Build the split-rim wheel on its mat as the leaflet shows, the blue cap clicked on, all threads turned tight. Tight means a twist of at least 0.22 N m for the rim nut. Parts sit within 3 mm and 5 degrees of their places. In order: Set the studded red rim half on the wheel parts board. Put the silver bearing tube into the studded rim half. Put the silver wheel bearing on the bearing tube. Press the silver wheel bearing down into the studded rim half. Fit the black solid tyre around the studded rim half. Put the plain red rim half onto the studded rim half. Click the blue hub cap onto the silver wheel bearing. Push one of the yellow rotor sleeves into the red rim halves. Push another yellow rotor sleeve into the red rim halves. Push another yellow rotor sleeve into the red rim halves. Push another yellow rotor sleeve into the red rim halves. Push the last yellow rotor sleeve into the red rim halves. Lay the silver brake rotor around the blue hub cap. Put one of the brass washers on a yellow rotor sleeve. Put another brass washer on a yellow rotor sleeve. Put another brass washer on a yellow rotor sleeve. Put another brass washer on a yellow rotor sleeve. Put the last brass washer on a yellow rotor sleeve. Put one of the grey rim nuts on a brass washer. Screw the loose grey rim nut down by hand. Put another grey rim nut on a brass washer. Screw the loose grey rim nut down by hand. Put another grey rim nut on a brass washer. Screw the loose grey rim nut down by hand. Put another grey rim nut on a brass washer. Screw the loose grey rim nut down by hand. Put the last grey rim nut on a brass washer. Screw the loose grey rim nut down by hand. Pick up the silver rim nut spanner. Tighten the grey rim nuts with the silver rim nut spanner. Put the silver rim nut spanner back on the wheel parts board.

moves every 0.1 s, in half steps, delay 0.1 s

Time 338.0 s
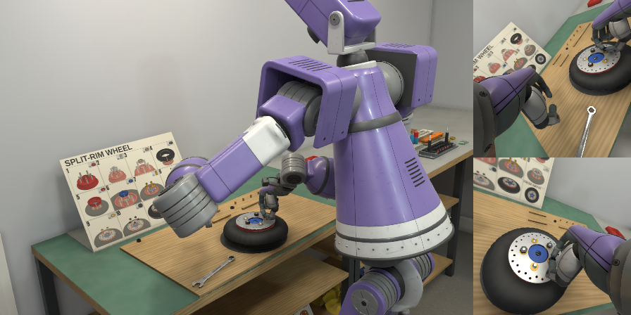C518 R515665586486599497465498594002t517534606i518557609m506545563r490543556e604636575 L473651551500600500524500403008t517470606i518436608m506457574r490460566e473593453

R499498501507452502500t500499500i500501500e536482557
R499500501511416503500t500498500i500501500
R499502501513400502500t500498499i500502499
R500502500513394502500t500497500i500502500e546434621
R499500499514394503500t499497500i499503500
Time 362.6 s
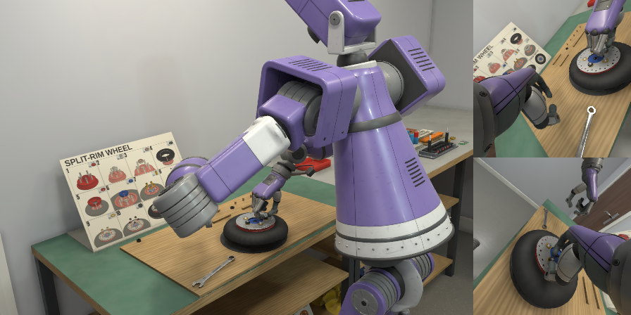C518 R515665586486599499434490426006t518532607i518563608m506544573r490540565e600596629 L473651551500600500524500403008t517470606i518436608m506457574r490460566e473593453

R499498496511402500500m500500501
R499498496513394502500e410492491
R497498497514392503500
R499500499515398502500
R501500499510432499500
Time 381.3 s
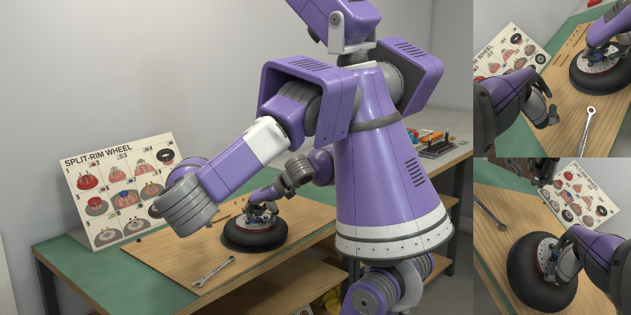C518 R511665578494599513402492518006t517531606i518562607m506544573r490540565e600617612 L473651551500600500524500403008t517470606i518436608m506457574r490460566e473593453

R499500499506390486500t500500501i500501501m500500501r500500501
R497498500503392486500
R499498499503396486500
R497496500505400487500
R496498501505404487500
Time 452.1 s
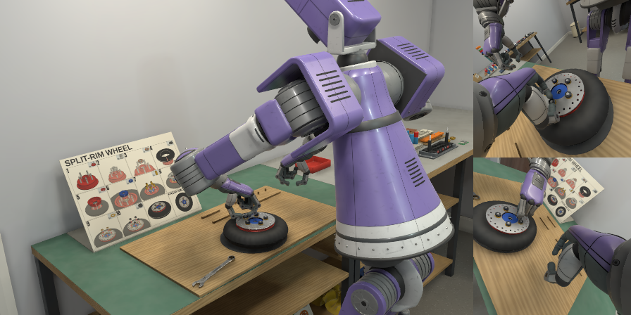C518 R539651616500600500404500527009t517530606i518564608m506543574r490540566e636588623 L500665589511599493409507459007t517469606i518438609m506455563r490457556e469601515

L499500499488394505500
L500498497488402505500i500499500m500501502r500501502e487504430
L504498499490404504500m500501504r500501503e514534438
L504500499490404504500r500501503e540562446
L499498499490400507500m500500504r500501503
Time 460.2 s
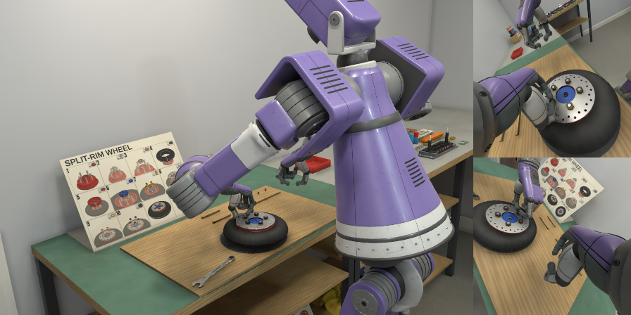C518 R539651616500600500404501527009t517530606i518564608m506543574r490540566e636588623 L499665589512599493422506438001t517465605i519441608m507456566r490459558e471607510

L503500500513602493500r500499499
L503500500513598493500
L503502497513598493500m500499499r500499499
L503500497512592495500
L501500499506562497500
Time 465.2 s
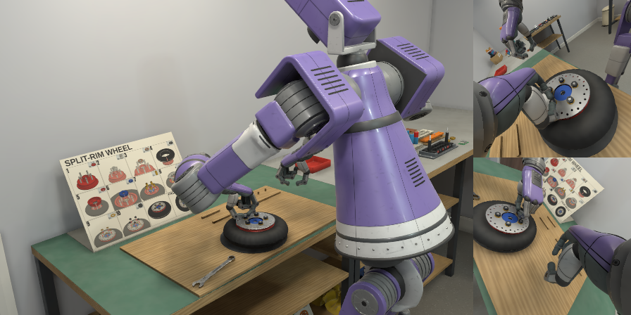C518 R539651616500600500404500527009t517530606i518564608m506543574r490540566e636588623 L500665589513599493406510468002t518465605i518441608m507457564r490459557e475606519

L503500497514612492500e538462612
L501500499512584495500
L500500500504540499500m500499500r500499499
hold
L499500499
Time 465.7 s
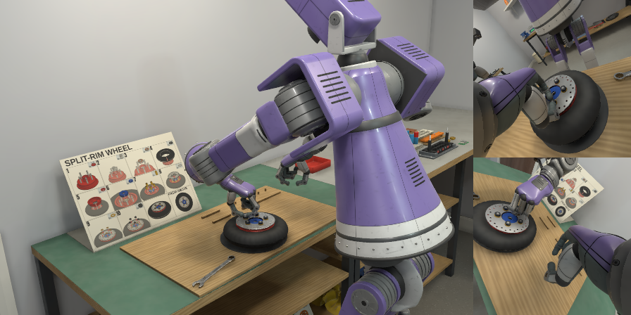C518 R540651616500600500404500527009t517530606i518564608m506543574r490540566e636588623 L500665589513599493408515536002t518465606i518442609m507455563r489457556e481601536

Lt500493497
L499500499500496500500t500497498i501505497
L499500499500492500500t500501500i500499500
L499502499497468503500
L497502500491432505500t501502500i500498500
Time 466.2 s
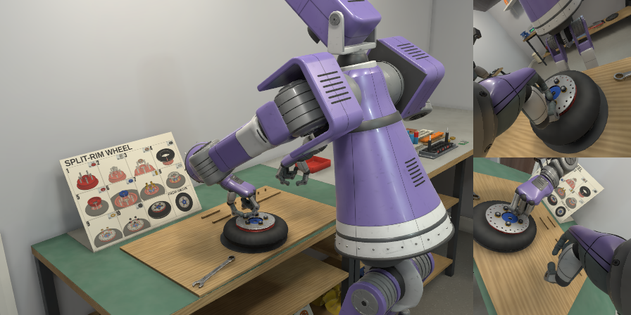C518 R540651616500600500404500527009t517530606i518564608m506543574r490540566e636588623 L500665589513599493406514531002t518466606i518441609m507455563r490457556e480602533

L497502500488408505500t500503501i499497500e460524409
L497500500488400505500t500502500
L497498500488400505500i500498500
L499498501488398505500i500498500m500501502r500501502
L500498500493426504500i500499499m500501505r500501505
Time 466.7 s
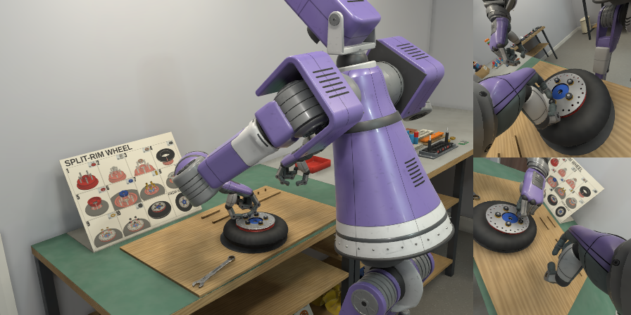C518 R539651616500600500404500527009t517530606i518564608m506543574r490540566e636588623 L499665589512599492414507450007t518468606i518438609m507455563r490457556e471607509

L501498499499466501500t499500500m500502507r500503506
L501500501m500501507r500502506
Lm499500506r500501505
Lm499499504r500500504
L500500500500502500500t500495500i501505500
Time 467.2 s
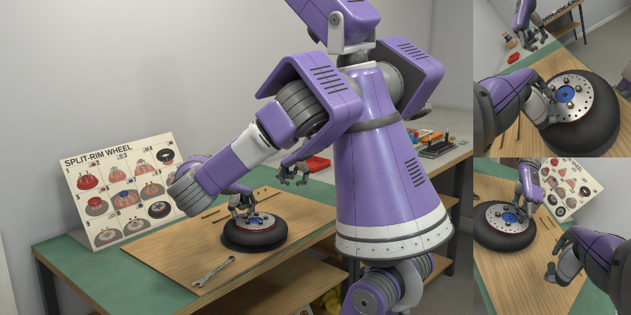C518 R539651616500600500404500527009t517530606i518564608m506543574r490540566e636588623 L500665589513599494428505430006t517468606i518437608m506457572r490460564e471607505

L500500500500506500500
L500500500501518499500
L500500500504534496500t500503500i500505500
L501500501506546497500t500501499i500503498
L501500501506552497500t501497497i501506496m500500498r500499497
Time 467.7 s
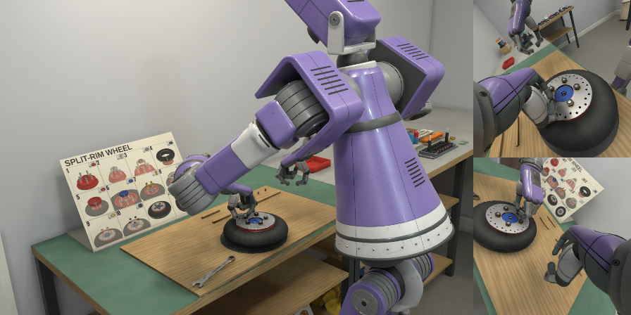C518 R539651616500600500404500527009t517530606i518564608m506543574r490540566e636588623 L500665589513599493417508444002t517466606i518441609m506456574r490460566e472607510

L500500500506542497500t501492496i502508495m500500497r500500497
Lt500494497i501506496
L499500499500504500500t500492497i501508496m500500497r500500497
Lm500500497
L500500500500500500500r500500497
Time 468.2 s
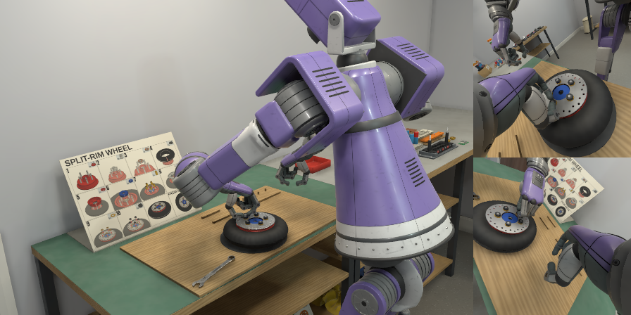C518 R539651616500600500404500527009t517530606i518564608m506543574r490540566e636588623 L500665589513599493407510465001t518465606i518442608m506456570r490460562e473606516

Rt500494500i499506499 Lt501497498i501504498m500500499r501500500
Rt499489501i498511499 Lt500500499i500500499m500500502r500500502
Rt498485503i498516503 Lt500501500i500499500
Rt497484511i498517512 Lt500502500i500498500
Rt499485515i499518517 Lt500503500i500497500
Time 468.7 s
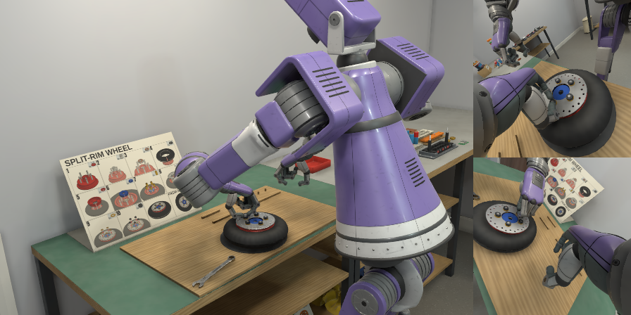C518 R539651616500600500404500527028t516517609i516577610m506543574r490540566e636588623 L500665589513599493407510465002t518466605i518441608m506456570r490459562e473606516

Rt502482514i500514513 Lt500506502i499493500m500500502r500500502
Rt502483507i501515505 Lt500505501r500500503
Rt501485501i500513499 Li499496500m500500502
Rt498490498 Lm500500502
Ri500503499 Lm500500502
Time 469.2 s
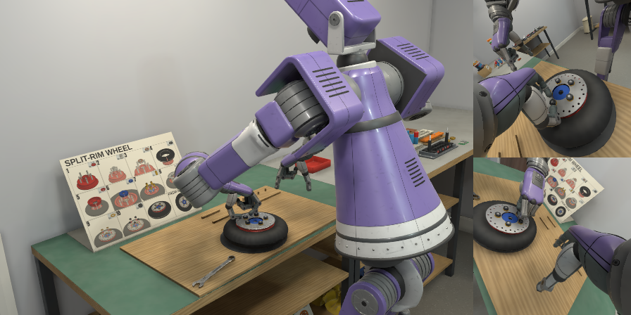C518 R539651616500600500404500527067t517492624i515604624m506543574r490540566e636588623 L500665589513599493407510465012t518472607i517434608m506456572r490459565e473606516

Lr500500501
Rt500499500
hold
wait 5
R497492497499502501500 L499490499
R495480494494504503500 L500472497500502500500e487484495
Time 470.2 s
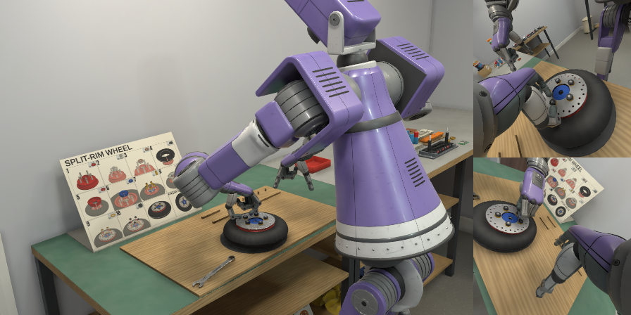C518 R539651616500600500404500527071t515488623i515605624m506543574r490540566e636588623 L500665589513599493407510465012t518472607i517434608m506456574r490459566e473606515

R488482490487510504500 L492470483501508501500
R479496484481516506500 L483484461501520504500
R473510476476520509500 L477504442501530504500
R470512473474522510500 L473514432503534503500
R470514473473522512500 L473520427503536503500
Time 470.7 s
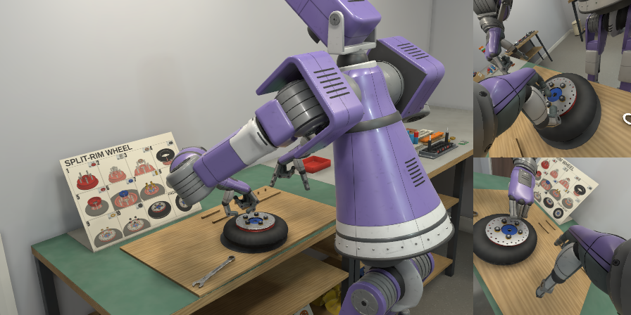C518 R534649611494599485408500539071t515488623i515605624m506543574r490540566e633592623 L496661580509599493402508481012t518472607i517434608m506456574r490459566e469603509

R471514472474522513500 L472520428503536503500
R473514473475522515500 L470522427503536503500
R471514472475522517500 L472522428503536503500
R471516472475522517500 L473520430504536504500
R471516472475522517500 L470520427504538504500e487486463
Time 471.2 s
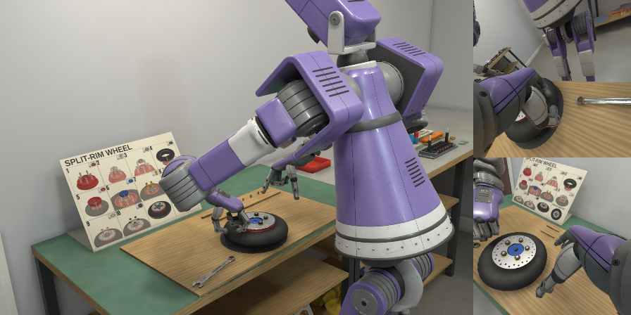C518 R526653603476591465418500557071t515488623i515605624m506543574r490540566e632601618 L488667561504600495401505514012t518472607i517434608m506456574r490459566e466602499

R474514472478522518500 L470520427503538503500
R476514474481520518500 L472520428504536502500
R480512478484516515500 L473520430504534502500
R485508484490512512500 L474518434504532502500
R492504491495508507500 L478514447503528500500
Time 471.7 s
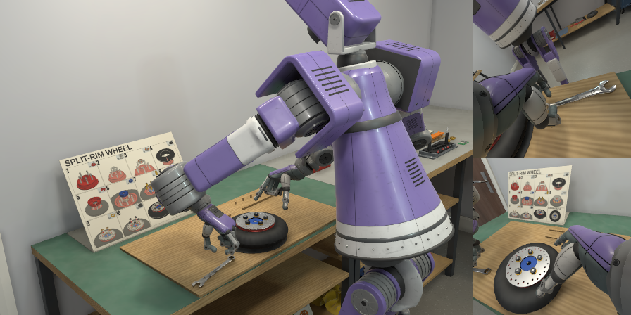C518 R519656596457578455428501570071t515488623i515605624m506543574r490540566e632611609 L481672542501600498411501545012t518472607i517434608m506456574r490459566e464599489

L485512460501520501500
L490506477501512501500
L496502490
hold
hold
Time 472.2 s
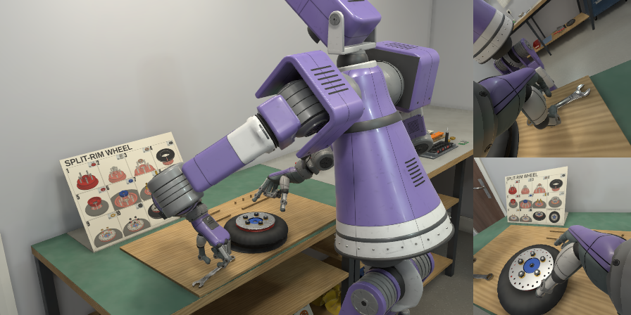C518 R518656595454577455430500572071t515488623i515605624m506543574r490540566e632612608 L478674534500600500418500557012t518472607i517434608m506456574r490459566e464598485

L501504501
L500516500
L500526500500498500500
L500528500
R500500500499500501500 L499522501
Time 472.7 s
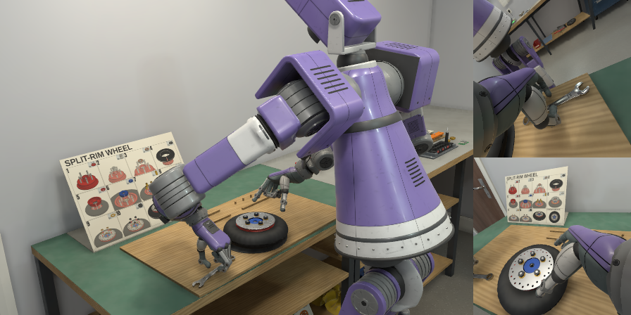C518 R518656595454577455430500572071t515488623i515605624m506543574r490540566e632612608 L478678534500600500417500556012t518472607i517434608m506456574r490459566e465600486

L500512503
R500502500 L500504500
hold
hold
Lt500497500i501503500
Lt500495500i501505500
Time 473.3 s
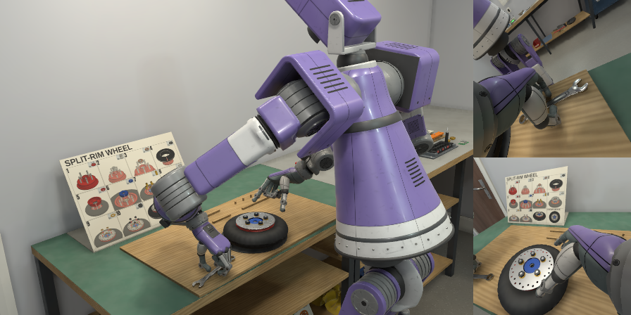C518 R518656595454576455430500572071t515488623i515605624m506543574r490540566e632612608 L478680534500600500417500556011t518472606i517434608m506456574r490459566e465601487

Li501505500
Lt500497500i500505500
Li500505500
Lt500499500i500505500
Lt500498500i501505500
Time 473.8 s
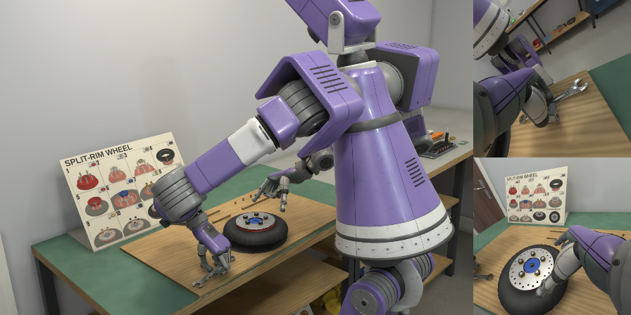C518 R518656595454576455430500571071t515488623i515605624m506543574r490540566e632612608 L478680534500600500417500556003t518467607i518442608m506456574r490459566e465601487

Lt500501499i500501499
Lt500498498i500503498m500500499r500500499
Lt500497498i500503497m500500497r500500497
L500498500t501496498i501504498
L500492500t500496498i501505497m500500497r500500497
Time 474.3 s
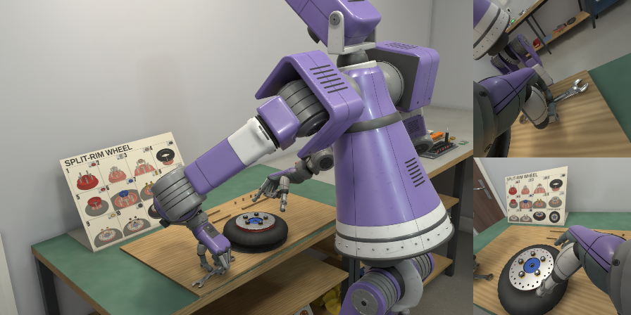C518 R518656595454576455430500572071t515488623i515605624m506543574r490540566e632612608 L478680534500600500417500556002t518467606i518442608m506456572r490459564e465601487

L500482503t500495498i501506497m500500497r500500497
L498478510500494500500i501507497m500500497
L495480518500488500500t500493497i501508497m500500497r500500497
L490488531500482500500
L488496541500476500500t501491495i502509495m500500497r500499497
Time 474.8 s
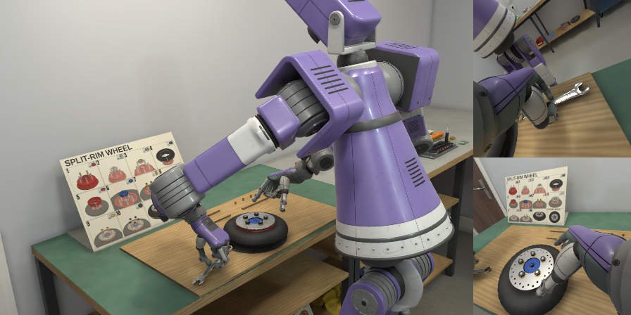C518 R518656595454576455430500571071t515488623i515605624m506543574r490540566e632612608 L477675538500600500413500550002t517467607i518443609m506456567r490459560e465600488

L485500546500474500500
L485500546500474500500m500500497r500499498
L487500545500472500500e499500528
L487500545500472500500m500499498r500499498
L487500545500474500500
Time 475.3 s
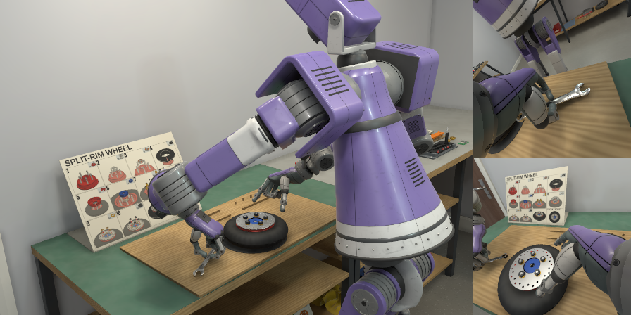C518 R518656595454576455430500571071t515488623i515605624m506543574r490540566e632612608 L473675550500600500404501526002t518467607i519443609m506456564r490458557e465601495

L487498545501474501500
L487498545501472501500
L487500545500472500500
L487500545500474500500
L487500545500474500500
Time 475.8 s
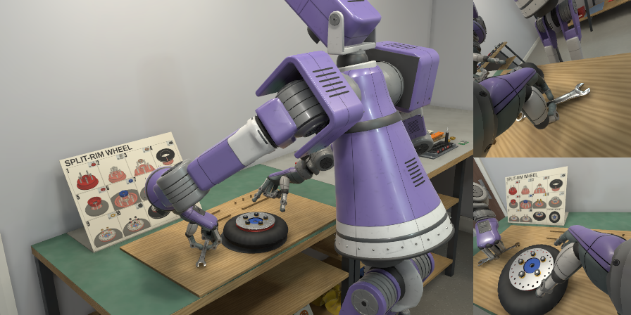C518 R518656595454576455430500572071t515488623i515605624m506543574r490540566e632612608 L469675562500600499400500502002t518467607i519443609m506455563r490457556e467602503

L485498546501474501500
L487500545501474501500
L486500543500472500500
L487500545500472500500
L491498544501474501500
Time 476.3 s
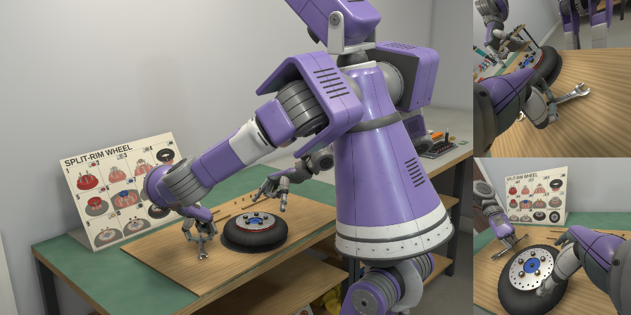C518 R518656595454576455430500572071t515488623i515605624m506543574r490540566e632612608 L466675574501600499403501477002t518467607i519443609m506455563r490457556e469603510

L494500541501474501500
L494500538500474500500
L494500538500472500500
L497500538501472501500
L497500538501474501500
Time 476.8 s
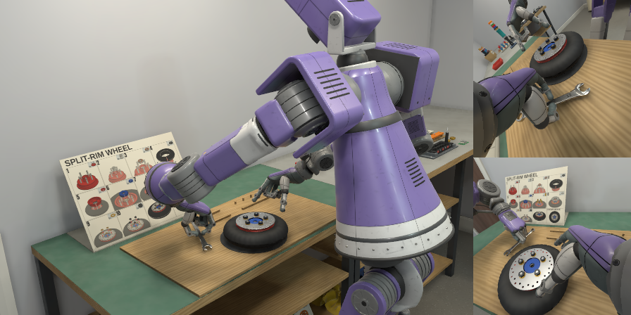C518 R518656595454576455430500572071t515488623i515605624m506543574r490540566e632612608 L464675585500600500411500454002t518467607i519443609m506455563r490457556e470603515

L497500538500474500500
L497498538500474500500
L497498538500472500500e502494514
L497500538501472501500
L496500539501472501500
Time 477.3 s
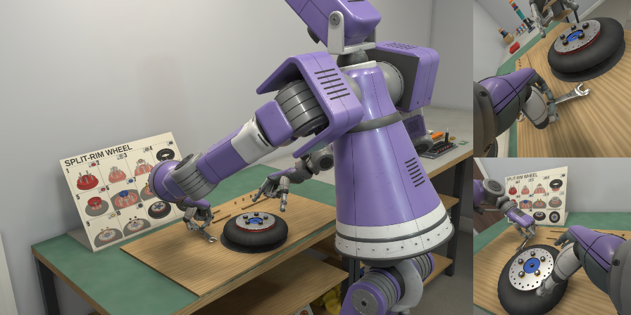C518 R518656595454576455430500572071t515488623i515605624m506543574r490540566e632612608 L464675595500600500425500433002t518467607i519443609m506455563r490457556e472603519

L497502538500474500500
L494498538500474500500
L496498539500472500500
L497500538501472501500
L500500538501474501500
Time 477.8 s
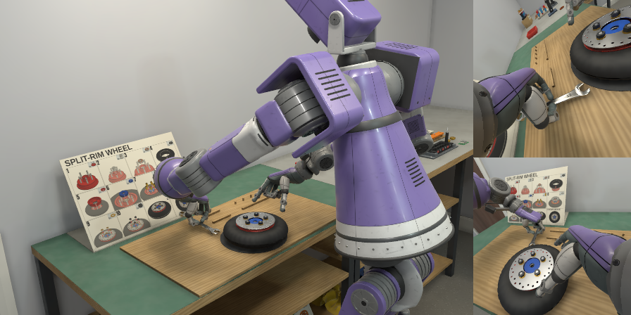C518 R518656595454576455430500572071t515488623i515605624m506543574r490540566e632612608 L463675605500600500444500417002t518467607i519443609m506455563r490457556e474603524

L507500543500478500500
L518498549500482500500
L531500548500488500500
L543500547
L548500546
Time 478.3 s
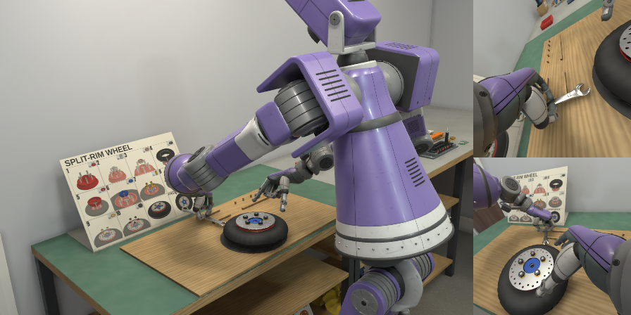C518 R518656595454576455430500572071t515488623i515605624m506543574r490540566e632612608 L469675617501600500457500410002t518467607i519443609m506455563r490457556e480602532

L545500543
L530508529
L515516516
L504512504501500501500
L501504501
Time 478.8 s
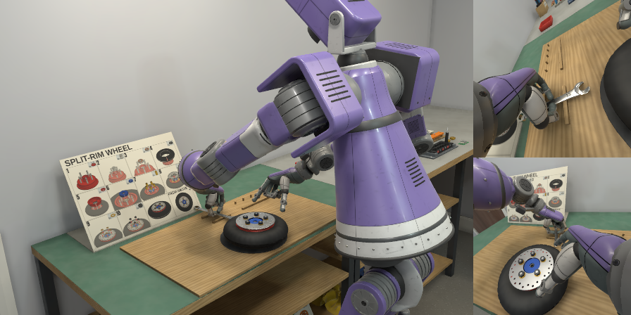C518 R518656595454576455430500572071t515488623i515605624m506543574r490540566e632612608 L476677624501600500456500410002t518467607i519443609m506455563r490457556e486602540

hold
hold
Lt502493497i501507496
Lt500498499i500502499
Lt500501500i500499500
Lt500502500i500498500
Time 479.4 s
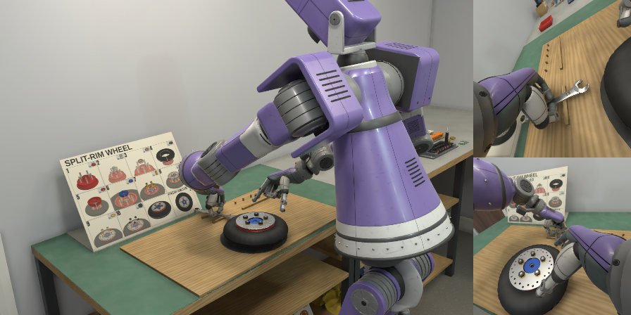C518 R518656595454576455430500572071t515488623i515605624m506543574r490540566e632612608 L475678624500600500456500410003t518467607i519443609m506455563r490457556e486602540

Lt500503500i500497500
Lt500505500i499493499m500501503r500501503
Lt499506499i498492499m500501507r500502506
Lt500503499m500502507r500503507
Lm500500506r500501506
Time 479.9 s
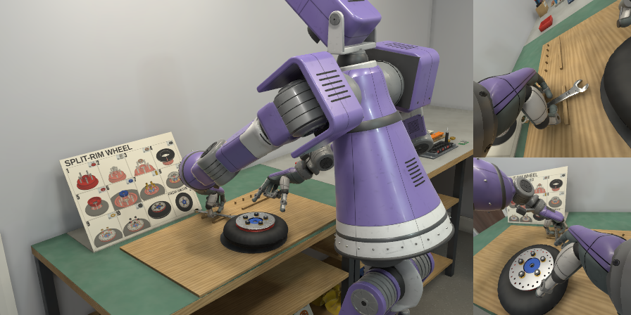C518 R518656595454576455430500572071t515488623i515605624m506543574r490540566e632612608 L475678624500600500456500410012t517473606i518435608m506456568r490459560e486602540

Lt500499500i500499500m500500505r500500504
Lr500500503
L500494500
L500484500
L500476500
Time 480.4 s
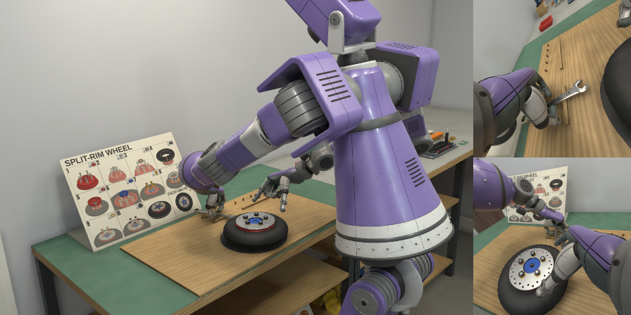C518 R518656595454576455430500572071t515488623i515605624m506543574r490540566e632612608 L475677624500600500456500410013t517473606i517433608m506457574r490460566e485602538

L500476500
L500484500
hold
hold
hold
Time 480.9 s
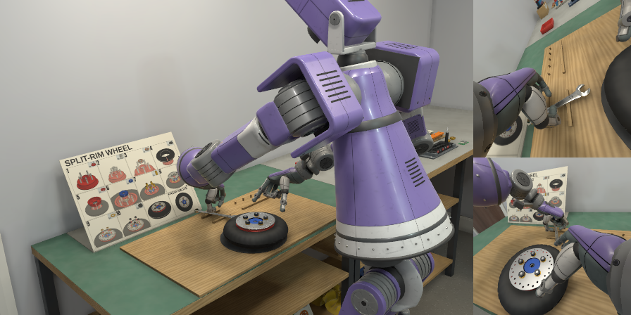C518 R518656595454576455430500572071t515488623i515605624m506543574r490540566e632612608 L475673624500600500456500410013t517473606i517433608m506457574r490460566e483602537

Lt500501501i500499502m500500501
Lt501506509i500491511m499499512
Lt501520517i501477517m498487534
Lt501531516i503467513m499456547
Lt498532508i506472505m501442538
Lt497520501i506485499m502452517
Lt497509498m502474502
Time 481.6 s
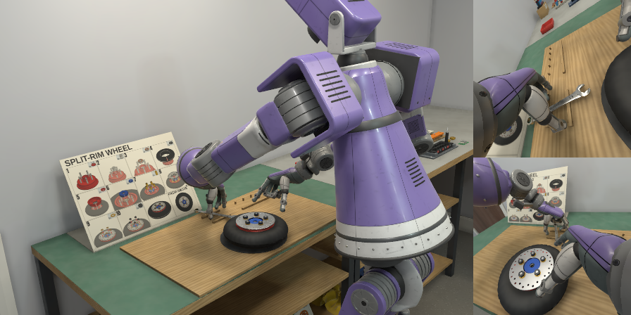C518 R518656595454576455430500571071t515488623i515605624m506543574r490540566e632612608 L475673624500600500456500410089t517507624i521397625m505410626r490460566e483602537

hold
hold
hold
Lt500501500
hold
hold
